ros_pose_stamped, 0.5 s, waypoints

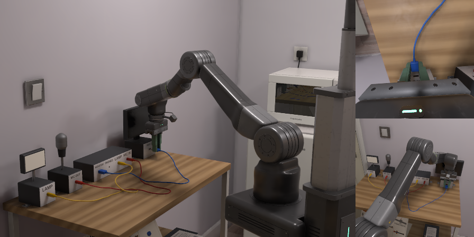R 763 -30 45, 0 0 -100, -38 93 0, 19. Base. Camera -969 1213 667, 77 -60 -22, -61 -79 1
pose: {position: {x: 0.7629, y: -0.0301, z: 0.0446}, orientation: {x: -0.192, y: 0.981, z: 0.000, w: 0.000}}
gripper: {position: 0.0195}
base: {forward: 0.0000, left: 0.0000, turn_left: 0.000}

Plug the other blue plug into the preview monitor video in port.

pose: {position: {x: 0.7691, y: -0.0276, z: 0.0447}, orientation: {x: -0.192, y: 0.981, z: 0.000, w: 0.000}}
gripper: {position: 0.0000}
